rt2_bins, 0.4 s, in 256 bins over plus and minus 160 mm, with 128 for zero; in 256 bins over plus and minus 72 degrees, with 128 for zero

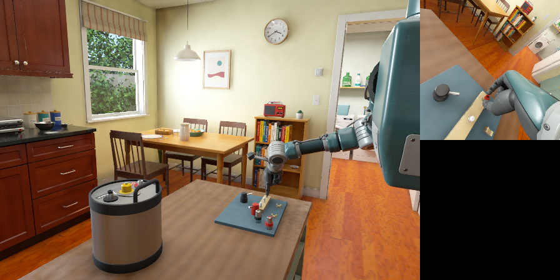R 434 -573 878, 4 1 -100, 30 -96 0, 6, tips 15 32 125, 15 62 126, 6 44 74, -10 40 66, -22 39 59. Base. Camera 147 521 1310, 46 -87 -19, -88 -47 2

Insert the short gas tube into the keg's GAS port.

0 128 128 128 128 128 128 255 128 131 127 128 125 127 128 128 128 128 128 128 128 128 128 128 128 128
